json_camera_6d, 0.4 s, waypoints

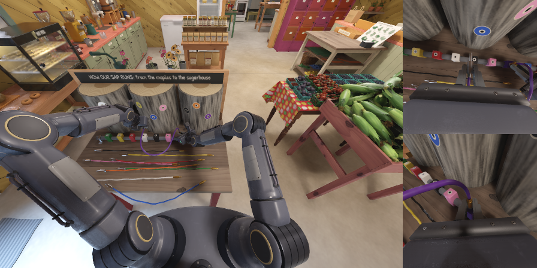R -142 -1 906, -57 -18 80, 75 -51 43, 12. L -338 -45 791, -1 20 98, 100 -4 2, 14. Base. Head 0 50. Camera 774, 0 -64 -77
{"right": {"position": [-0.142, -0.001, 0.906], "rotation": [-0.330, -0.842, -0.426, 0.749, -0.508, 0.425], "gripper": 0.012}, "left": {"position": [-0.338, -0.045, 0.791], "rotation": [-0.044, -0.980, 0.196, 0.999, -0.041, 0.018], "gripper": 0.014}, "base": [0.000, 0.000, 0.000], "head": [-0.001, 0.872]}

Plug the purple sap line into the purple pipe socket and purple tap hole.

{"right": {"position": [-0.139, 0.022, 0.925], "rotation": [-0.369, -0.854, -0.366, 0.742, -0.508, 0.438], "gripper": 0.000}, "left": {"position": [-0.338, -0.045, 0.792], "rotation": [-0.044, -0.979, 0.197, 0.999, -0.041, 0.018], "gripper": 0.000}, "base": [0.000, 0.000, 0.000], "head": [0.000, 0.872]}
